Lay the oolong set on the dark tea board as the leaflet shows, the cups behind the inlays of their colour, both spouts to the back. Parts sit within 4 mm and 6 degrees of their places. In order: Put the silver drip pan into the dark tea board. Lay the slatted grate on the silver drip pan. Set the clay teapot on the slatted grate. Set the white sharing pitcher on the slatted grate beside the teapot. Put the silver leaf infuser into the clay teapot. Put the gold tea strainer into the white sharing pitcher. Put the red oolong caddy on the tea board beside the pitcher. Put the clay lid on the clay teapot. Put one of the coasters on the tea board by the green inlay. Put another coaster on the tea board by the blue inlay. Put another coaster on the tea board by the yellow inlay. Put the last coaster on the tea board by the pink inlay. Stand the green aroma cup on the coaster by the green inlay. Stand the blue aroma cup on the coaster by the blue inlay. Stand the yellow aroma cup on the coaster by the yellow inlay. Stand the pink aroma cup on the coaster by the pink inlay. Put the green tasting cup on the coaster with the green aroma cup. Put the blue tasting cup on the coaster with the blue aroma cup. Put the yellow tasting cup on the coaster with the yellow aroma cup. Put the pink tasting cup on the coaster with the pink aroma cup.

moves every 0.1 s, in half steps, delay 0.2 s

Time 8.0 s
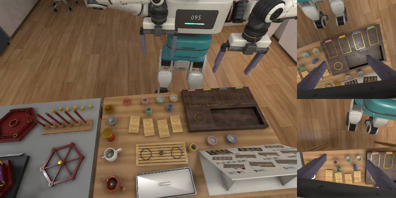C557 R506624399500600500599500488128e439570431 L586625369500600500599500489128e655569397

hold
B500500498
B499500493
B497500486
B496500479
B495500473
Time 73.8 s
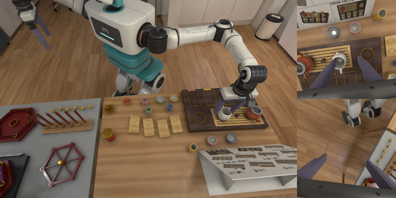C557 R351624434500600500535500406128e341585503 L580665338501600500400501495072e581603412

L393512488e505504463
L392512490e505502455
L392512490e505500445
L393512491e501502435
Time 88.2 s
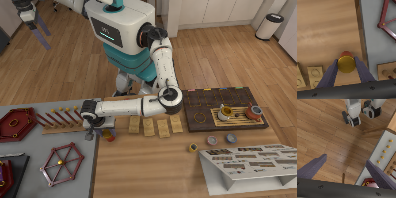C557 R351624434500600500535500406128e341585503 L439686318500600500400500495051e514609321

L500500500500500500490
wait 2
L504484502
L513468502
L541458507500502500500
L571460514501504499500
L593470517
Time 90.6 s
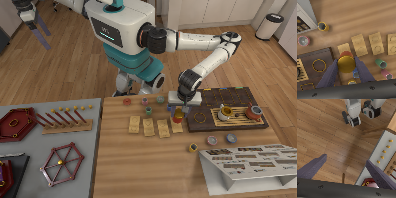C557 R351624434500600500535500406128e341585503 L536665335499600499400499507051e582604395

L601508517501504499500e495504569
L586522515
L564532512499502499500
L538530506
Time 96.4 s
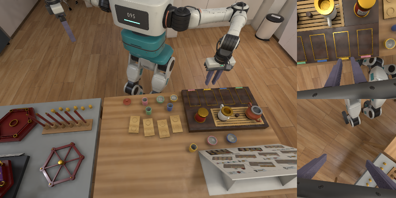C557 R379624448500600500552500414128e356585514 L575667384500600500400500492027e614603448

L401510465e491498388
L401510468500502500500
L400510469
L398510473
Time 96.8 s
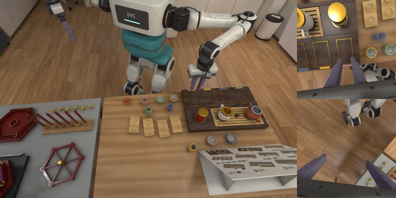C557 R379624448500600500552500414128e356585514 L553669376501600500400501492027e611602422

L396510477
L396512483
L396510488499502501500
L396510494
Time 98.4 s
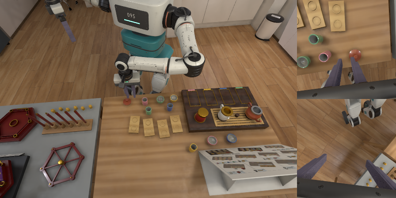C557 R379624448500600500552500414128e356585514 L462681375501600500400501495027e535608364

L484522501
L497512500
L500504500
hold
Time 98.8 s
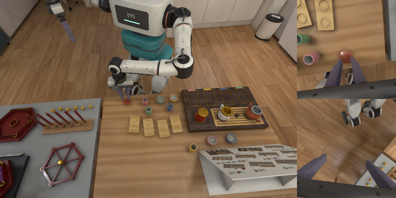C557 R379624448500600500552500414128e356585514 L457686376500600499400500495027e530610364

hold
L503506495
L503514492
L503522495501500499500
L501526499501500499472
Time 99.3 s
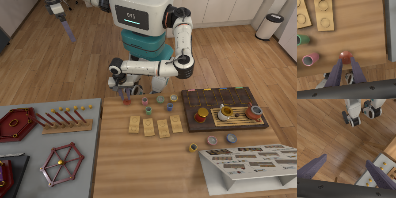C557 R379624448500600500552500414128e356585514 L457688375500600499400500495027e531611364

L500522500
L500514500
hold
hold
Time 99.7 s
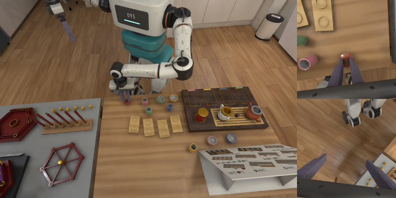C557 R379624448500600500552500414128e356585514 L457692374501600500400501495013e531613364

hold
hold
L501488501
L501470501
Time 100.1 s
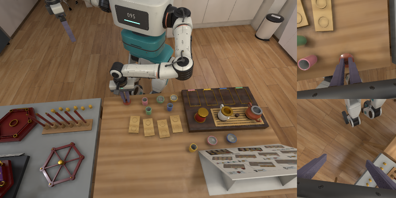C557 R379624448500600500552500414128e356585514 L457692374500600500400500495013e531613364

L506446497
L516432497
L544438493
L573450489
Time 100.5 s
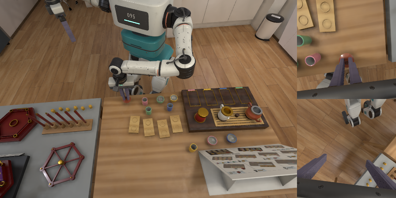C557 R379624448500600500552500414128e356585514 L459681374500600500400500495013e533608364

L590466484
L599478481
L602484482
L600484483e602486530
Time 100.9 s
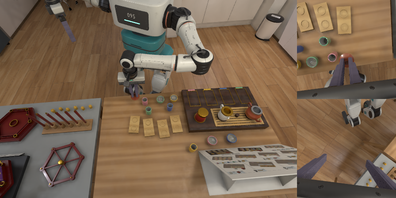C557 R379624448500600500552500414128e356585514 L478673371500600500400500495013e553605365

L600484483e598488538
L602486482e595494546
L600486480e589494555
L599484481
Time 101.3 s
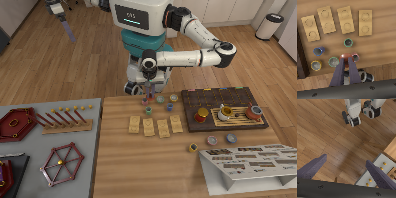C557 R379624448500600500552500414128e356585514 L501669367500600500400500495013e575603374

L600484483
L600484480
L600484483
L600484483500500500500
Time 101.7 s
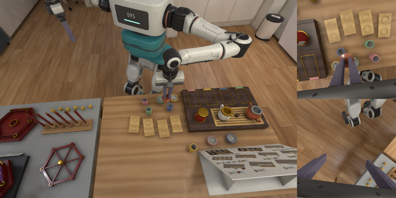C557 R379624448500600500552500414128e356585514 L523666362500600500400500495013e593602389

L600484480
L600484480
L599486481
L600486483
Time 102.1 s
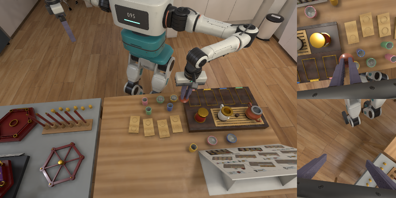C557 R379624448500600500552500414128e356585514 L546662358499600500400499495013e605602405

L602488482e521506548
L602490482e518508541
L602490482e512506535
L600488480e508502530
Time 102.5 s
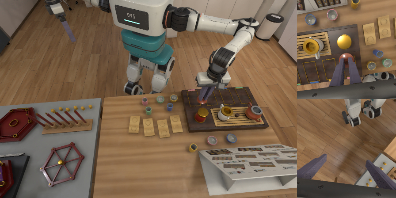C557 R379624448500600500552500414128e356585514 L568659354499600500400499495013e610603416

L602488482e503504521
L602490482
L600490480
L602490482
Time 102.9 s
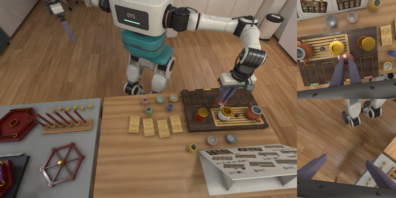C557 R379624448500600500552500414128e356585514 L591657350499600500400499495013e611604421

L602490482
L600492480
L599500479e495500480
L595510480e493500474
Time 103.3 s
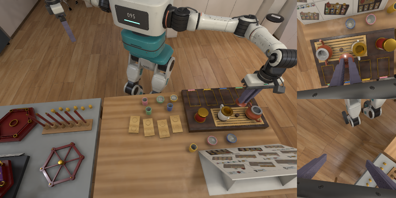C557 R379624448500600500552500414128e356585514 L614655346499600500400499495013e611602420

L579524483e493500477
L560532486e494500481
L535530491e495502488
L513522494
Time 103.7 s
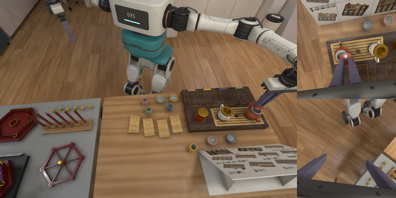C557 R379624448500600500552500414128e356585514 L632660343499600500400499495013e609602414

L503510497
hold
hold
L499508501
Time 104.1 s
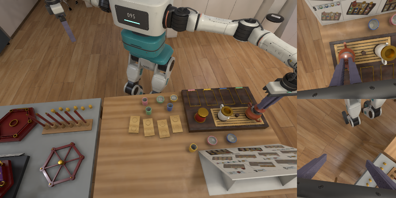C557 R379624448500600500552500414128e356585514 L633662343500600500400500495013e609603413

L497516503
L499520501
L500522500499500499512
L500516500
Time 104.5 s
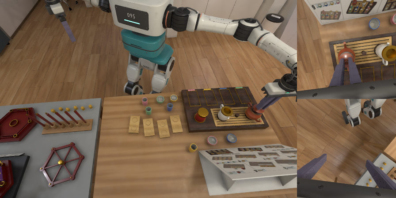C557 R379624448500600500552500414128e356585514 L633665343500600500400500495013e609603414

L500506500
hold
hold
hold
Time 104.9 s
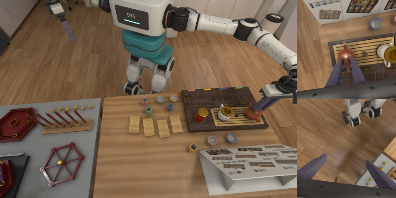C557 R379624448500600500552500414128e356585514 L633668343501600499400501495025e609603415

hold
L500484500
L494466500500500500538
L469454498
L438454497
L414468494501498501500
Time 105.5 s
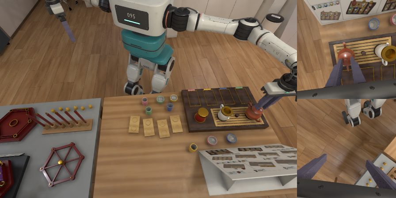C557 R379624448500600500552500414128e356585514 L630661343501600499400501495025e609602415

L400484493501498501500
Re500498500 L394500493e499506496
L391508492e496508490
L391512492500498503500
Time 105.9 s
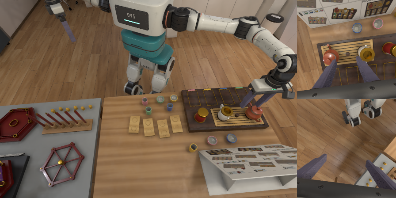C557 R379624448500600500552500414128e356585514 L609657341501600500400501494063e610603416

L391512492
L394512493501498501500
L394512493
L391512492500498503500
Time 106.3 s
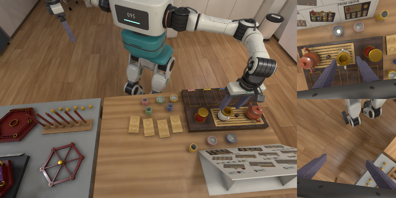C557 R379624448500600500552500414128e356585514 L585659340501600500400501493063e608602411

L391512492
L394510493
L394510493501498501500
L393512494
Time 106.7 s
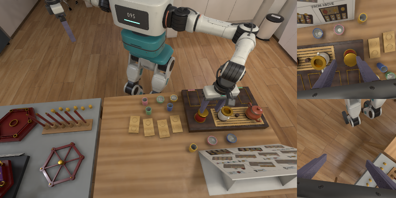C557 R379624448500600500552500414128e356585514 L561662338501600500400500492063e602602401

L394514493
Re500500500 L403524493e456498448
L417538494499498501500
L448558496
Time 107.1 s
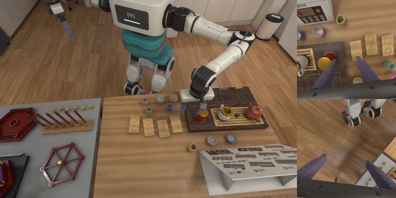C557 R379624448500600500552500414128e356585514 L538666337501600500400501491063e592602388

L477578499
L496580498
L500572500
L500550500
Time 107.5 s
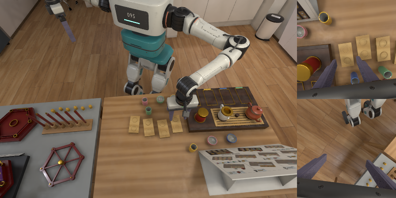C557 R379624448500600500552500414128e356585514 L531681336500600500401500490063e588605383

L500530500
L501514499
hold
hold
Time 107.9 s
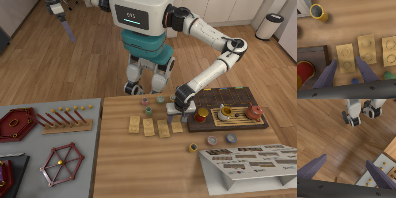C557 R379624448500600500552500414128e356585514 L530689336500600500401500490063e587607383

hold
L500506500
L501514499
L501522499
L500524500500500500460
L500520500500500500460
